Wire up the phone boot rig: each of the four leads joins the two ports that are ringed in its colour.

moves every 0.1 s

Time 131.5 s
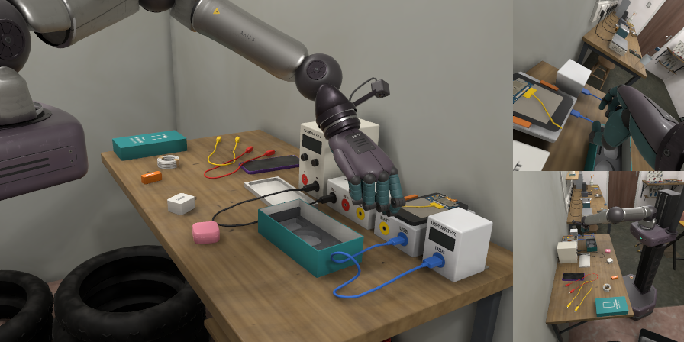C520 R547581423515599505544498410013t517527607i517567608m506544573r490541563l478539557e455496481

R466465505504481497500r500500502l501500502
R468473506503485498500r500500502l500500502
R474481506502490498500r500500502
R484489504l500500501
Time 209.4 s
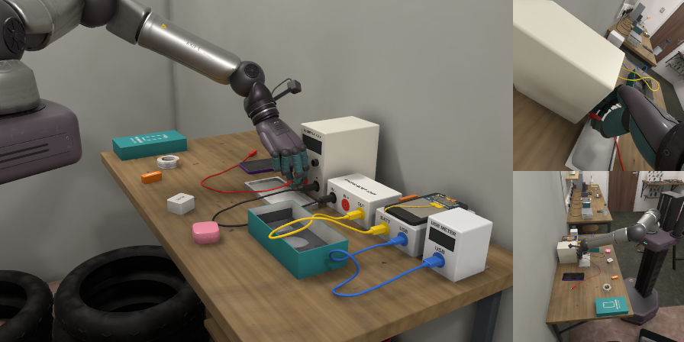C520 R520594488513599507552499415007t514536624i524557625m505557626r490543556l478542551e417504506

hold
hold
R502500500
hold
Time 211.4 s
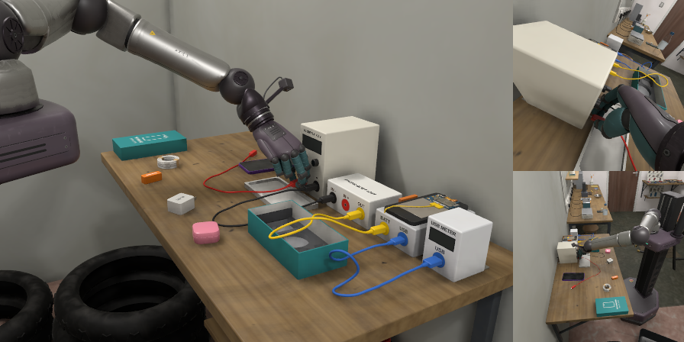C520 R523594489530594515551498414005t507537623i522556625m506557625r490543556l478542551e412508507

hold
hold
R505498503t512537481i497481491m499480489
R501499499t504514496i499493498m500493497
Rt499499500i499502500m500501500
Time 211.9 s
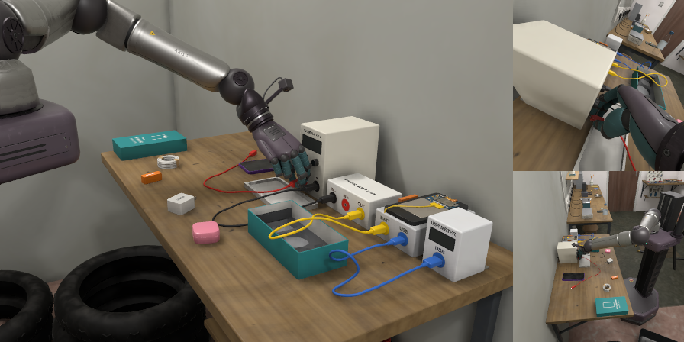C520 R522594488530594515551498414006t509535624i526554624m506556625r490543556l478542551e412507507

R502499501501499498500t498499499i496505500m499504500
R497500499500506500500t500497499i499506500m499506500
R492500497500513501500t505496500i500509501m500506500r500500503l500499501
R488500496501519501500t508496501i501506501m501503500r500499504l501498505
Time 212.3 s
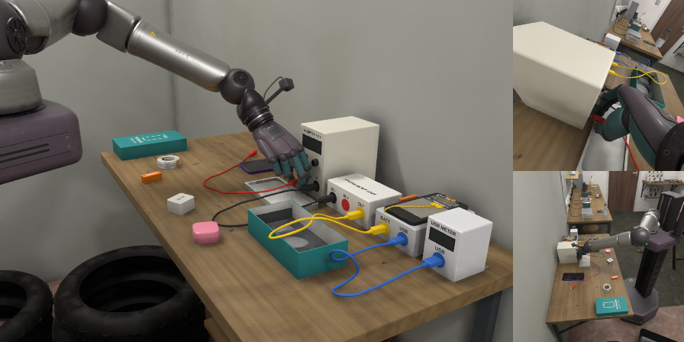C520 R522594488531594514546498411015t507532623i523561625m505561625r490542557l478541551e411509507

R486500495501521500500t507499501i501502500m501502500r500498507l500499504
R486501495501521500500i501499500l500499503e496516501
R486501496501521500500r500501503l500500502e497514500
R487501496501519499500t501501500r500500502
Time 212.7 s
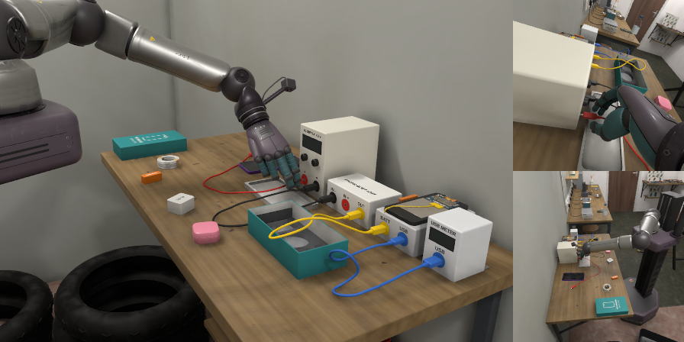C520 R517594487534594507522499402018t514530624i524563625m506563625r490541563l478540556e409514507

R488500496501516499500m500499500r500500502l501500502
R492500496501510500500
Rl500500502
Rr500499501
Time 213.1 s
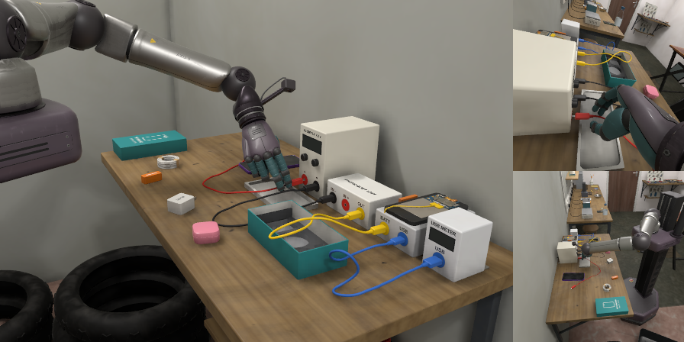C520 R514594486535594503507500400017t514531624i524563625m506563625r490541565l479540558e409515507

hold
hold
R500500499t501503500i500495500m500495500l501499501
hold
R499500499t500503501i500495500m500495500
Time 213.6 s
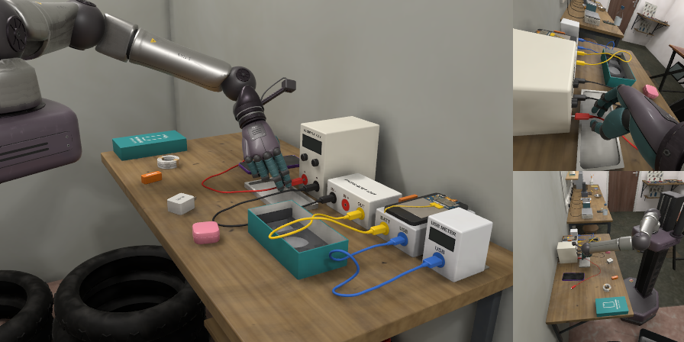C520 R514594486535594503507500400011t515533624i524559625m506559625r490540566l479539560e409515507

R500500499t500503501i500495500m500495500
R502500501t500504500i500495500m500494500
R504500502t500506500i500495500m500494500
R506499503t500506500i500494500m500494500
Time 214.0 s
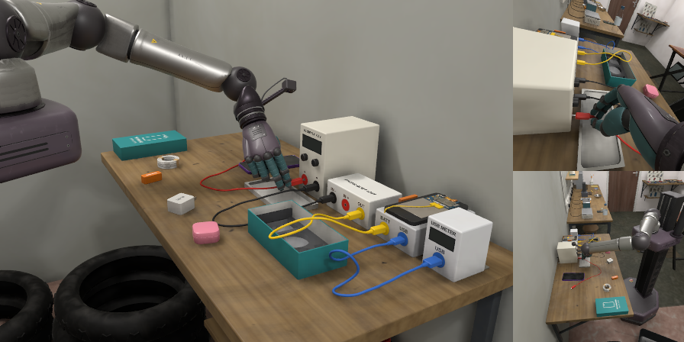C520 R514595486535594502507500400001t515538625i524554626m506554626r490540566l479539560e409515507

R507499503t500505500i500494500m500493499
R509499504t500506500i500496499m500493499
R510499505t500507499i499499499m500498498
R512499506
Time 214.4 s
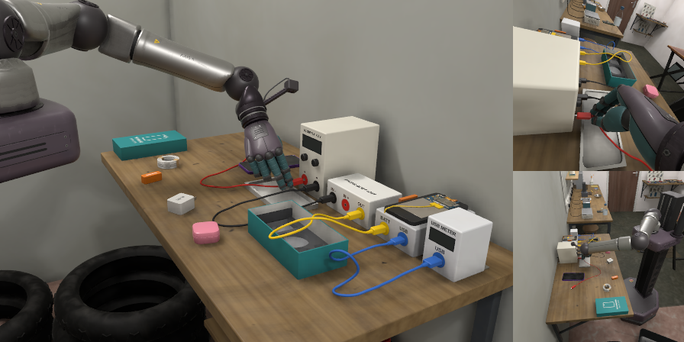C520 R515595487534594502507499400000t514541625i524555627m507553627r490540566l479539560e411516507

R513499507t503521491i496486495m498487493r500501499l500501499
R513499507t506537478i494475489m497476486r500500497l500500497
R514498508t509548464i491467483m496469480
Rr500500497l501500497
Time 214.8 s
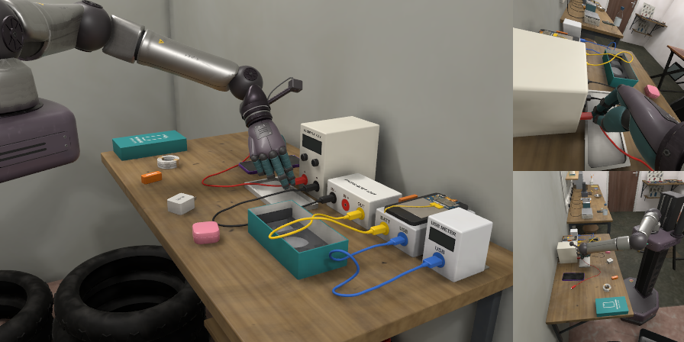C520 R517594487534594501506499400000t513545624i523548625m506553627r490540563l479539557e413516507

Rt510546466i493475485r500500497l501501497
Rr500500497
Rr500500497l500500498
Rr500500497l500500498
Rl500500498
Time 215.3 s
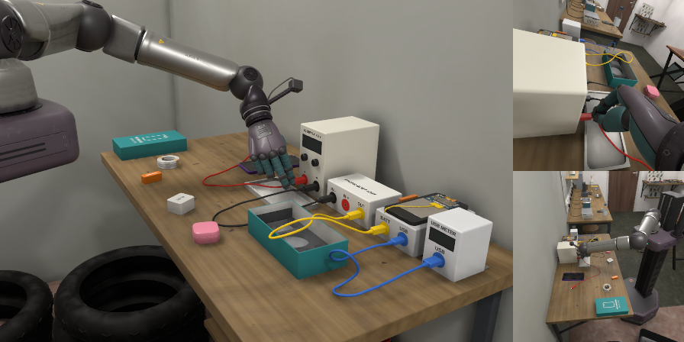C520 R517594487534594501505499400000t514546623i523547625m507553627r491540559l479540553e413516507

Rr500501498l500501498
R509500507t509542470i493478487m496472481
R503500502t506527484i497489494m498483489r500500501l500500501
R499500499t502499498i501506500m499501496r499500504l500499503
R499500498t501483502i501513501m500512499r499502506l500499507
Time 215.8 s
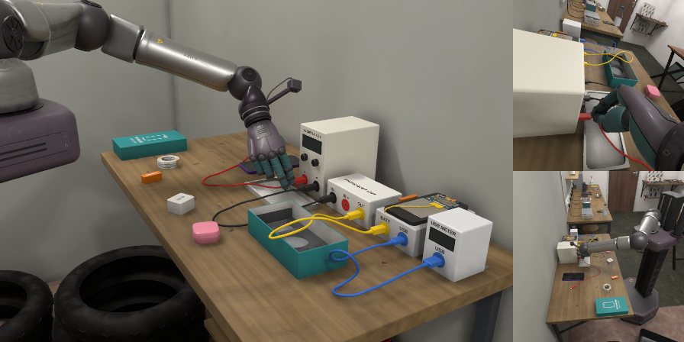C520 R516594487534594502506500400000t514546623i524548624m506554626r490540559l479540553e412516507

R498497498t501480502i501517501m500512499r500500507
R494491495t503478503i501518501m500512500r500501503
R488482494t501488501i500511500m500504500r500500502
R483468496500499500500t500499500i499502500r500499501e479480501
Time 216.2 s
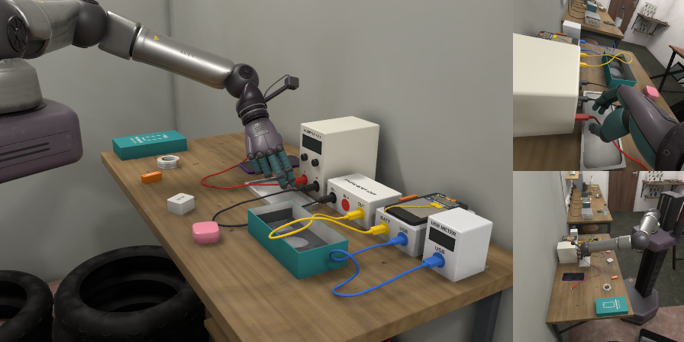C520 R515592486535594503507500400027t515525625i524568625m506567625r490541565l478539559e409513507

R480459505500496501500t500503500i499498500m500498500r500499501e474474500
R481459522500487504500i500497500e473472499
R484465540499478506500t500502500i500498500e474471497
R486477553498470508500
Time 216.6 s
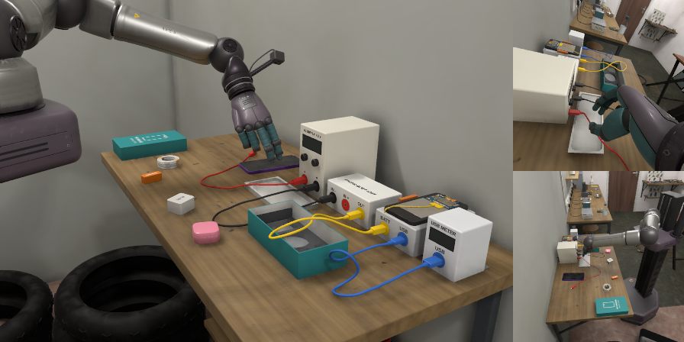C520 R508578492531595507520500402022t515528625i524565625m506565625r490540566l478539559e400504507

R488486561497466509500
R489493564495465510500
R490496565494464509500
R490499565494464509500
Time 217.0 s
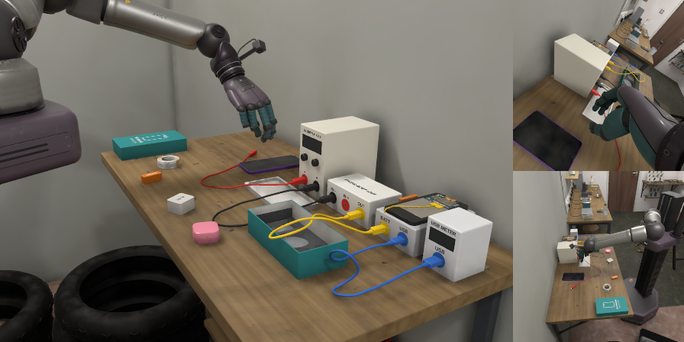C520 R503575515516598511558499419021t515529624i524565625m506565625r490540566l478539559e396497505

R490502566494464508500
R490506565493465507500
R490510561493468505500
R490515552495476504500
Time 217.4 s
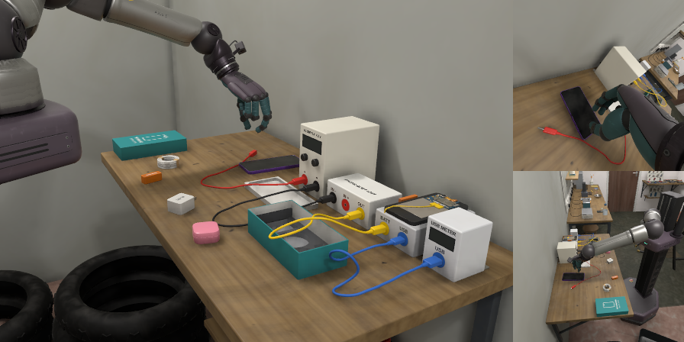C520 R498577538503600506587500450021t515529624i524565625m506565625r490540566l478539559e398495505

R491519541497486502500e507522504
R493521528
R495519517500498500500
R497512507
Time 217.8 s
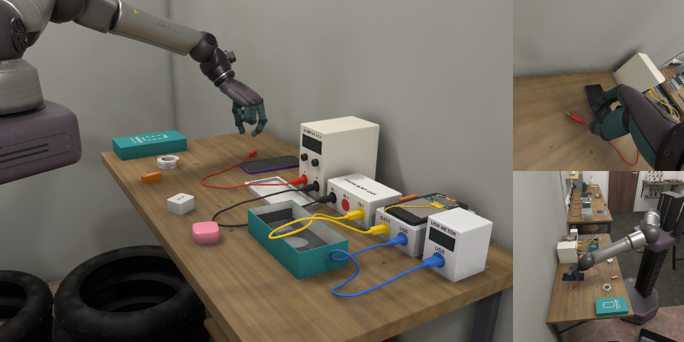C520 R495584550501600503592500461021t515529624i524565625m506565625r490540566l478539559e400502506

hold
hold
R500499499
hold
R501500499
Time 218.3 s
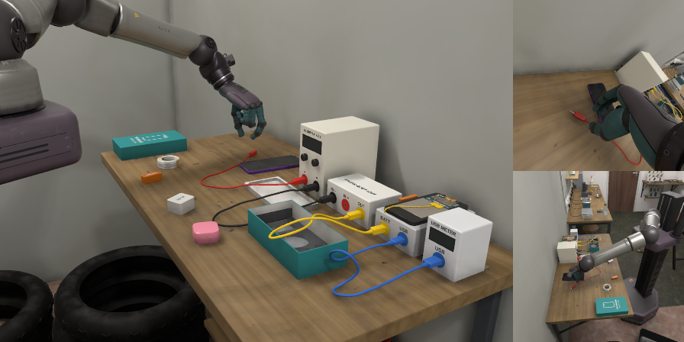C520 R494586551501600503592500462021t515529624i524565625m506565625r490540566l478539559e400503507

R503505501
R505512504
R507520507
R508524508
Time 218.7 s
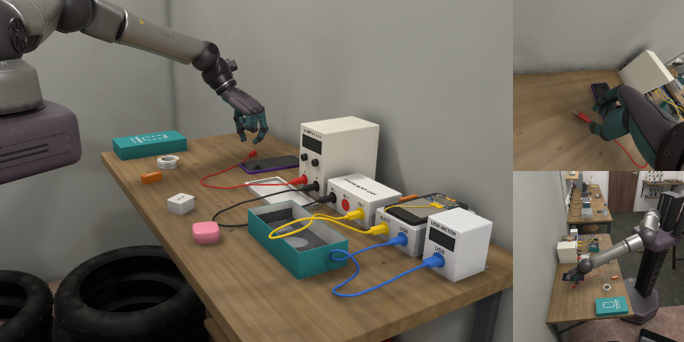C520 R496590553501600503592500462021t515529624i524565625m506565625r490540566l478539559e403507507

R507524506
R504521504
R502516501
R501511500
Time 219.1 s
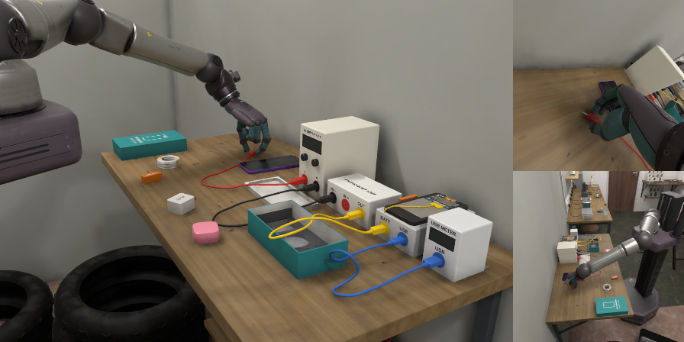C520 R497598554501600503592500462021t515529624i524565625m506565625r490540566l478539559e407513507

hold
hold
hold
Rt500502500i500498500m500498500
R500499499500501500500t500505500i500495500m500496500
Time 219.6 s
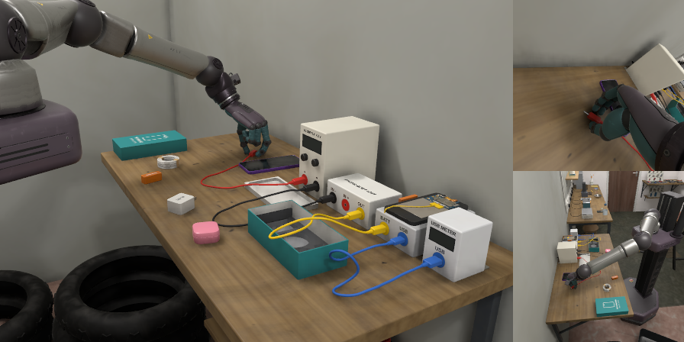C520 R498599554501600503592500462019t515530624i524564625m506564625r490540566l478539559e407514507

Rm500496500
Rt500505500i500495500m500495500
Rt500505500i500495500m500495500
Rt500505500i500495500m500495500
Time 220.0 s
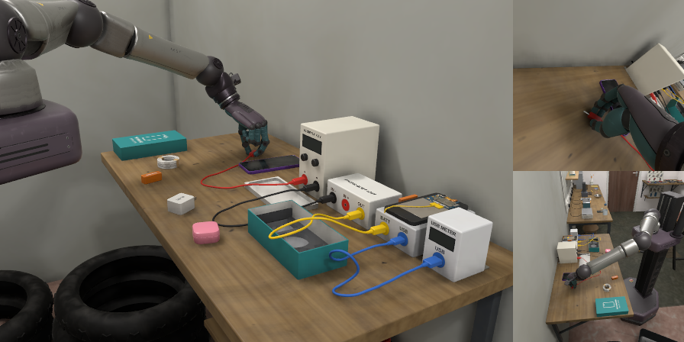C520 R498599554501600503592500461010t515534625i524559626m506559626r490540566l478539559e408514507

Rt500502499i500499499m500500499
R500500499t501511496i499495498m500496498r500500498l500500499
Rt502519492i498492496m500493496r500500497l501500497
Rt502523491i498489496m499490495
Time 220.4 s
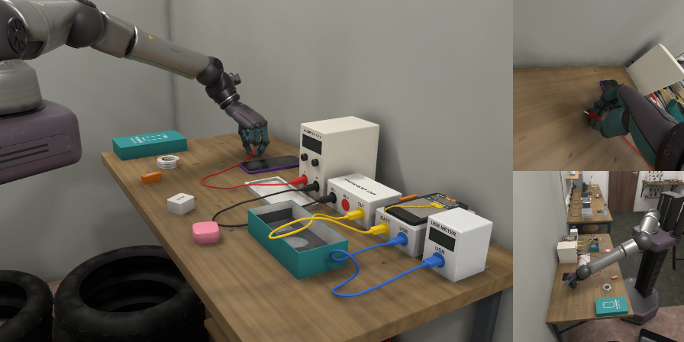C520 R498599555501600503592500461007t515536624i524558625m507559625r490540564l479539557e408514507

R500499498r500500497
R500493498m499489495r500500497l500500498
R500485497l500500498
R499472495t503521492r500500497l500501498
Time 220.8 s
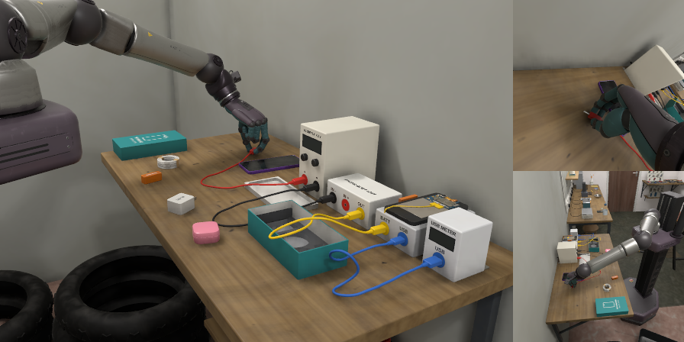C520 R498596554501600503592500461007t515536624i524558625m506558625r490540561l479540555e407513507

R498460490
R496449484501501500500r500501497l500501498
R495443478501503500500e480462496
R495441472501505499500
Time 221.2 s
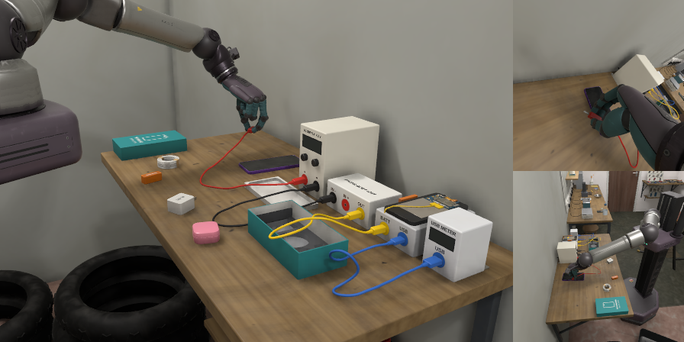C520 R497579549502600504591500459007t515536624i524558625m506558625r490541558l478541553e402501506

R495443467502507499500i497489496r500501498l500501498
R496447461502508499500
R497452454503509499500
R498459448502509498500r499501499
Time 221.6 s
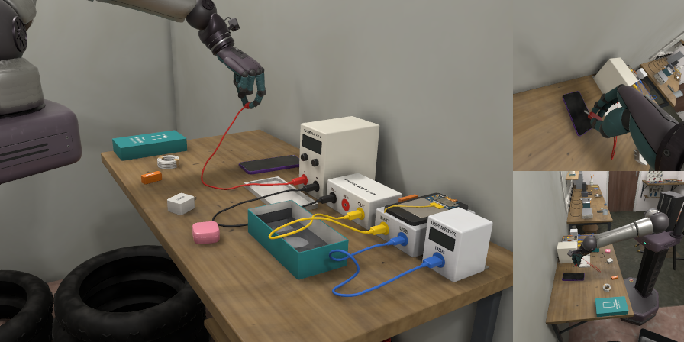C520 R496561535504600507587500450007t515536624i523558625m506558625r490542556l478542551e394487502

R499465443502509498500
R499471440502510498500
R500475437503510498500
R502480436503510498500e490479488
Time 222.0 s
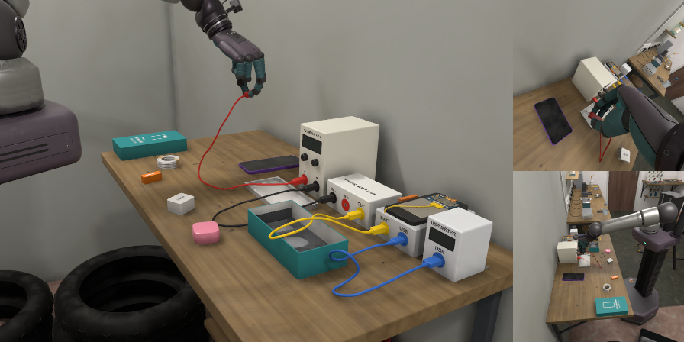C520 R496550515507599510580500441007t515536624i523558625m506558625r490542556l478542551e389476497

R502484435502509498500
R504489434502510498500
R505493434502510498500
R506498433502510498500
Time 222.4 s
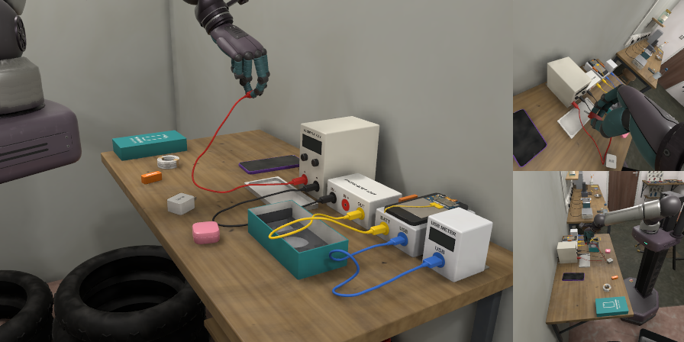C520 R498547492511599512573500432007t515536624i523558625m506558625r490542556l478542551e387469493

R507502433502510498500
R508508434502509497500
R510512435502509497500
R511516437502509497500
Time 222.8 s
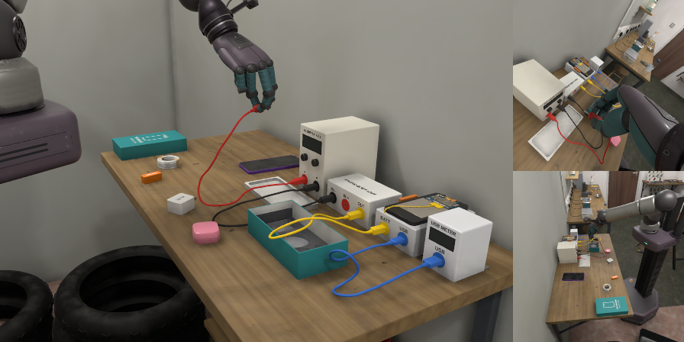C520 R502550470515598513565500424007t515536624i523558625m506558625r490542556l478542551e393464491

R513520438502510497500
R516528443501510497500
R519535449501510497500
R523543462501509498500
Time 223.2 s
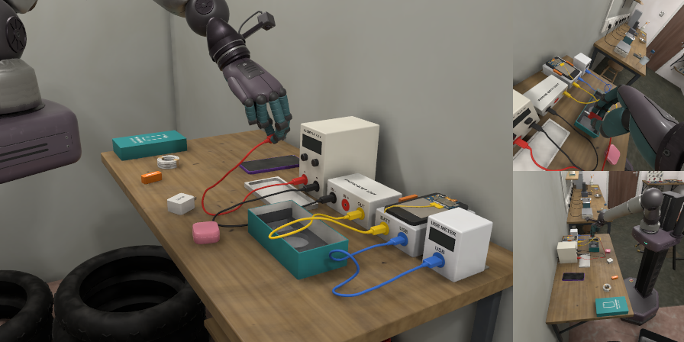C520 R509560451520597513555500417007t515536624i523558625m506558625r490542556l478542551e408464492

R527549475502509498500
R532551490502507498500
R536548501501505498500
R536541508500503498500
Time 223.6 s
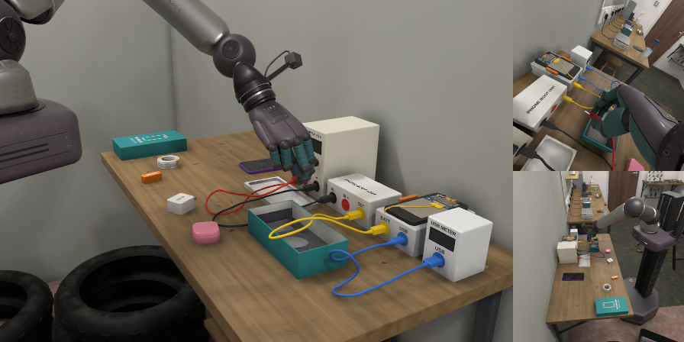C520 R521577448523597513549500413007t515536624i523558625m506558625r490542556l478542551e427475495

R533532511500502499500
R527524511
R521516509t501521492m500491496r500501500
R513510505
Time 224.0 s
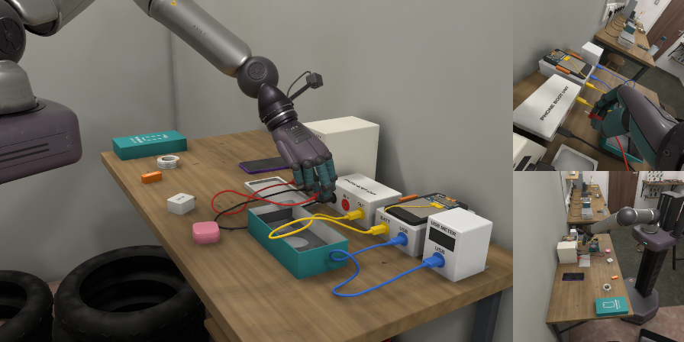C520 R530586452523596512547500412007t515536624i523558625m506558625r490543556l478542551e434487498

R506504502
hold
hold
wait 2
R503502501499500502500
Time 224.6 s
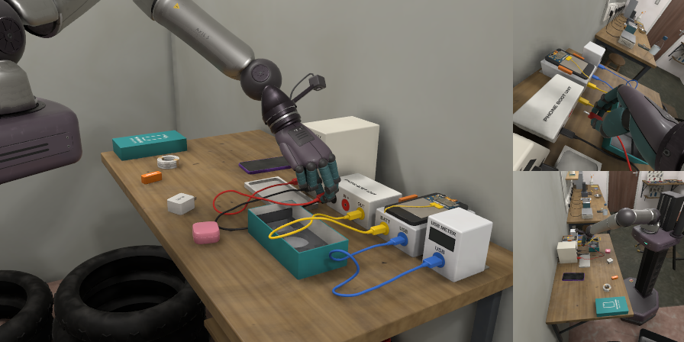C520 R531587453523596512547500412007t515536624i523558625m507558625r490543556l478542551e435489498

R506505503498500505500
R510509506496500509500
R512511506495500511500
R511513506494500512500
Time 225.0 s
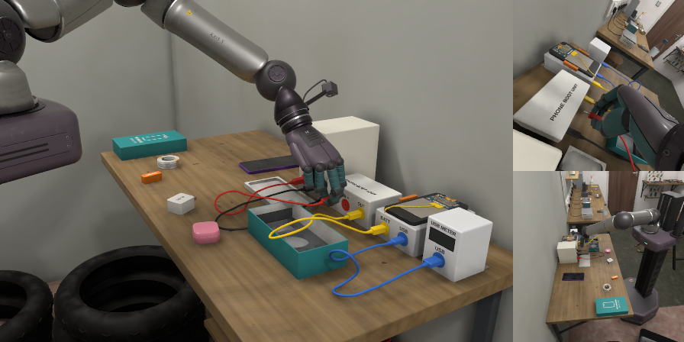C520 R534590455513599507547500412007t515536624i523558625m507558625r490543556l478542551e438494498

R508513504494500511500
R506511502496500509500
R503508501
R502505500499500503500
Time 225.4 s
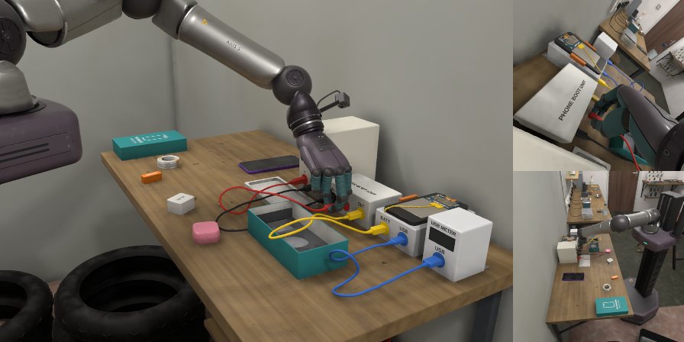C520 R536594456503600502547500412007t515536624i523558625m507558625r490543556l478542551e443500497

R500502499
hold
hold
R501499500500499499500
R502500501
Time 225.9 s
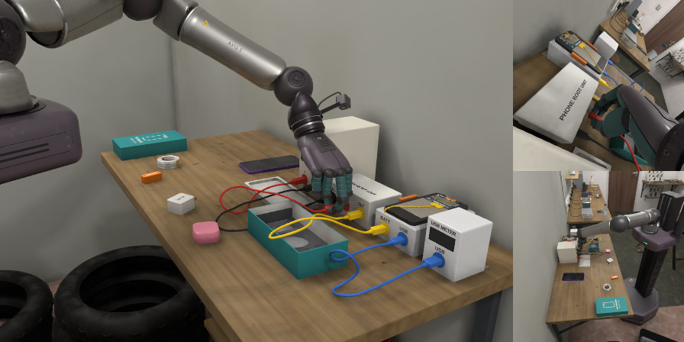C520 R536594456503600502548500412007t515536624i523558625m507558625r490543556l478542551e443500497

R503500502
R503500502
R504499501
R504499501
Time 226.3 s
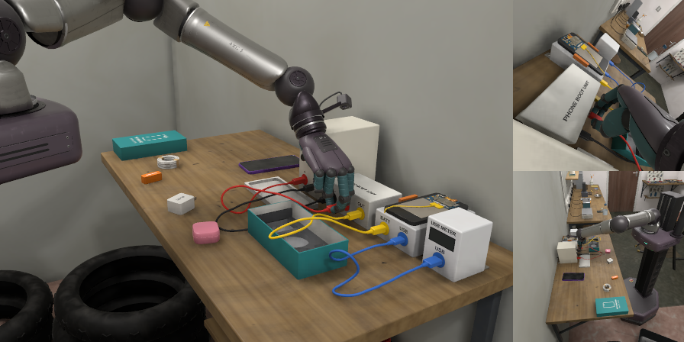C520 R537594457503600502548500412007t514536624i523558625m507558625r490543556l478542551e443501497

hold
Rt503520492m499490495
hold
hold
R503500501t506533484i497483492m499484491l500500501
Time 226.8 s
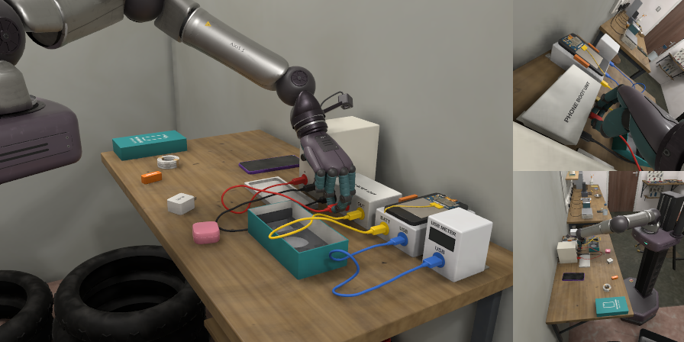C520 R537594457503600501548500412007t514536624i523558625m506558625r490543556l478542551e444501497

R505500503t508545471i496475487m499477486
R506499504t509546470
R507499504i497474487m499477486l501500500e502507500
R508499505
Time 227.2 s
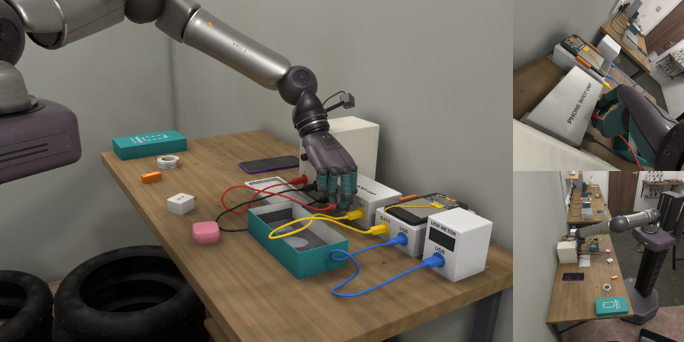C520 R539594457503600501548500412005t514537624i523557625m505558624r490543556l478542552e444502497

R508499505
R509499507
R510499508
R511499509t510546469i496475487
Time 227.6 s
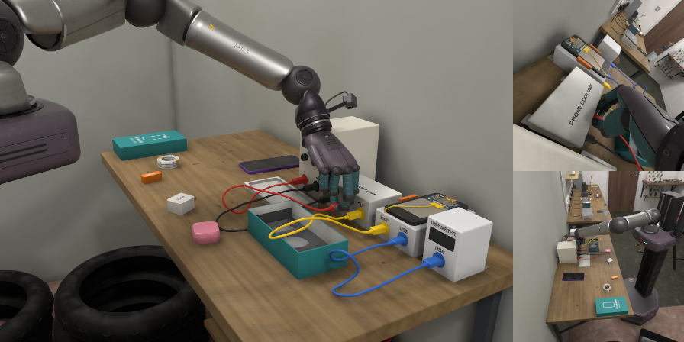C520 R539594458502600501547500412005t512538623i522557625m505558624r490543556l478542551e445504497

R512499510
hold
hold
hold
